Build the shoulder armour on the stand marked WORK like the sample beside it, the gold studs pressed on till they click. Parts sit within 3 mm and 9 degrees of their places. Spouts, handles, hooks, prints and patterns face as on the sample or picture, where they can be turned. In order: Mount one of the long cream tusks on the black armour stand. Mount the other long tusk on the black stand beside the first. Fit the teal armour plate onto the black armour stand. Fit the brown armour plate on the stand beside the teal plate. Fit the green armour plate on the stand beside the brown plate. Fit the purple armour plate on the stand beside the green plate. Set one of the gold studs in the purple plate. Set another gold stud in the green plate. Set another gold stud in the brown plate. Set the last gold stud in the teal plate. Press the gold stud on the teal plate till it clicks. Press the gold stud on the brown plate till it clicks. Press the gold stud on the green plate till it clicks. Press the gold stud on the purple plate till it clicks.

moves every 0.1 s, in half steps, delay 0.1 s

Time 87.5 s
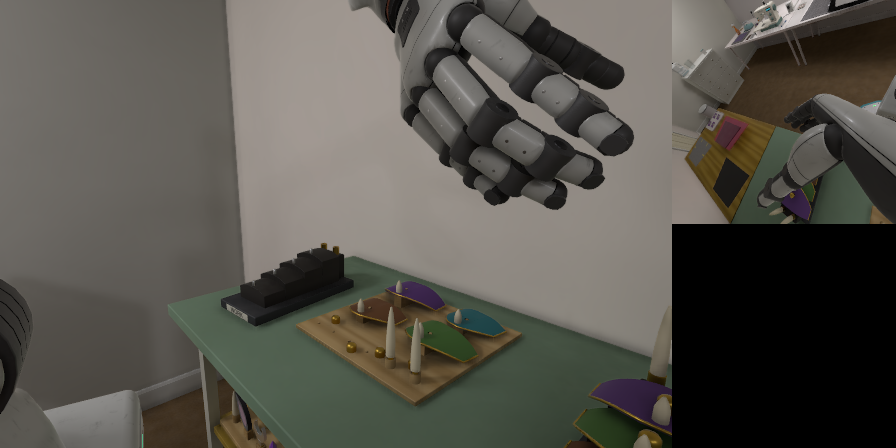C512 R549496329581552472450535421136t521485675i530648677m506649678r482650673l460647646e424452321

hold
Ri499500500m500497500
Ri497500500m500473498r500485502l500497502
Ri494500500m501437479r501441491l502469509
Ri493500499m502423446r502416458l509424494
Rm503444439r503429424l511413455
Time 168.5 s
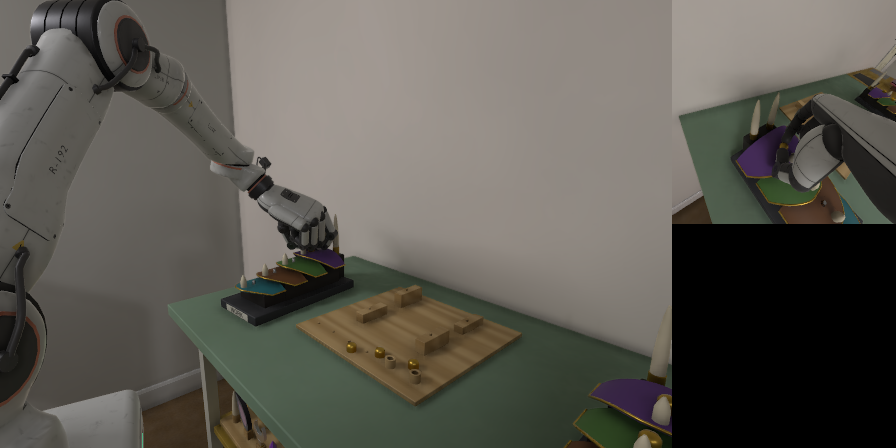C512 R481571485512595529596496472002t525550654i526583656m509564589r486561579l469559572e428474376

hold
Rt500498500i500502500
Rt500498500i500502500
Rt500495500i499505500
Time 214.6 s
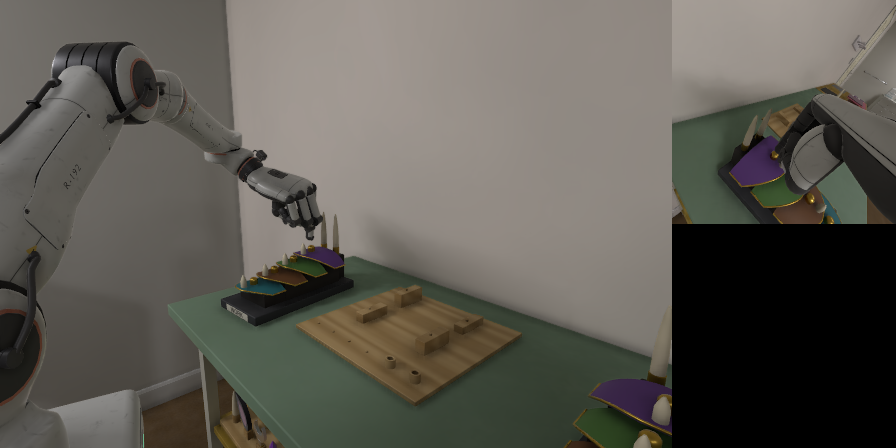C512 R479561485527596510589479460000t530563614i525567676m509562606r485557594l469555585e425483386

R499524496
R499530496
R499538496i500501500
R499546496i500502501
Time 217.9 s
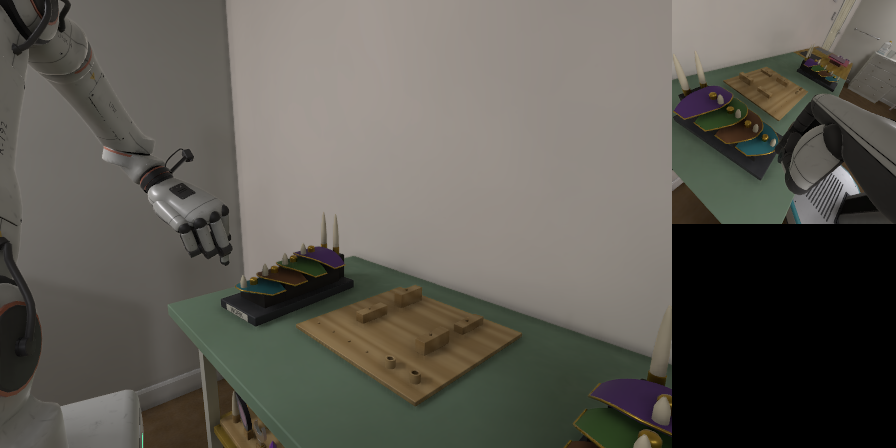C512 R436564451520596521583495444000t530563614i525567676m509562606r485557594l469555585e412463360

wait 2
Rt500500503i499506502
Rt498498524i497525506
Rt495475554i495552506
Rt493436557i498564500
Rt494430536i499556494l501500500
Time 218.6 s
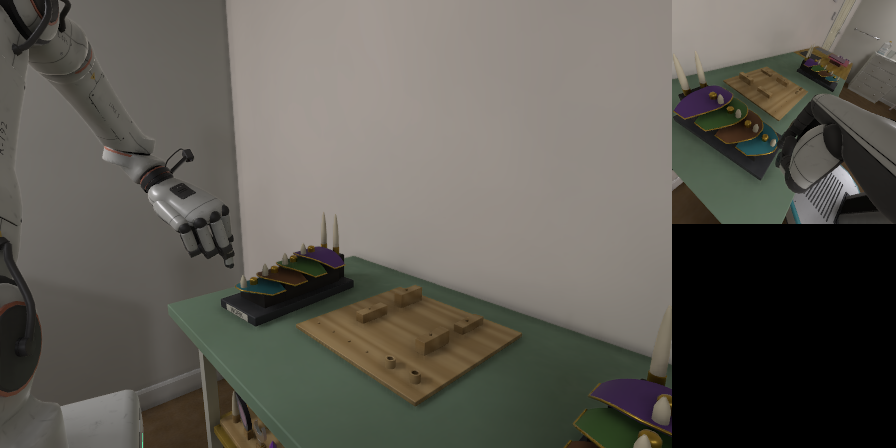C512 R436564451520596521583495444000t528560641i522591682m509562606r485557594l469555585e412463360

Rt497449509i501534493
Rt499477498
Rt499491498i501504499l501500500
hold
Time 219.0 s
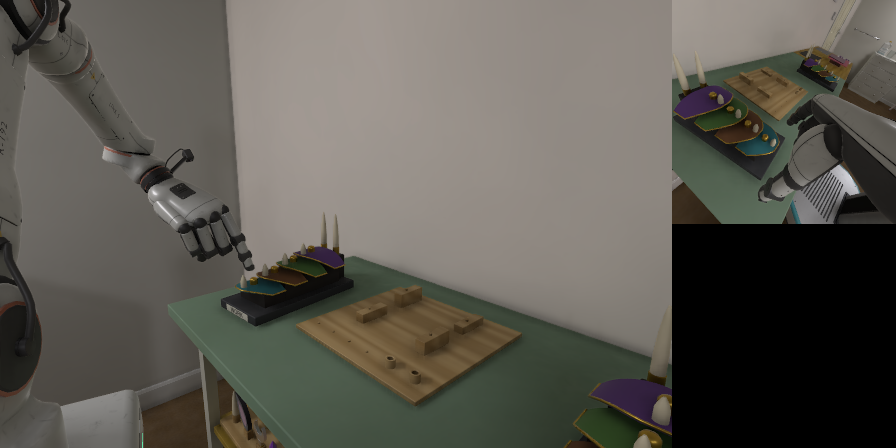C512 R436564451520596521583495444095t522489676i521648676m509562606r486557594l469555585e412463360

hold
R501498498
hold
hold
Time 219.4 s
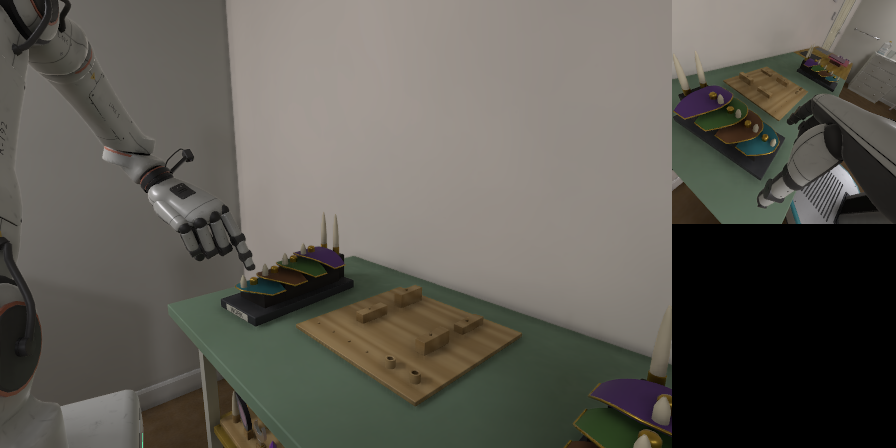C512 R436564451520596521583495444099t521485675i522648676m509562606r486557594l470555585e412463360

hold
hold
hold
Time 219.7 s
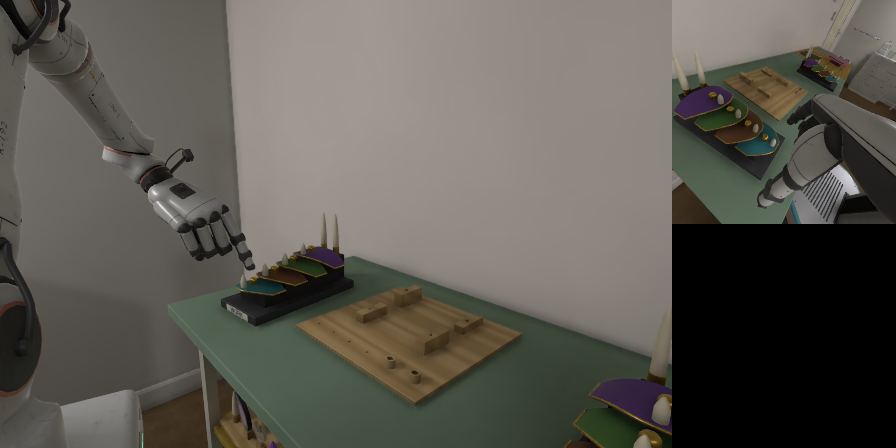C512 R436564451520596521583495444099t521485675i522648676m509562606r486557594l470555585e412463360

hold
hold
hold
hold
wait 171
done
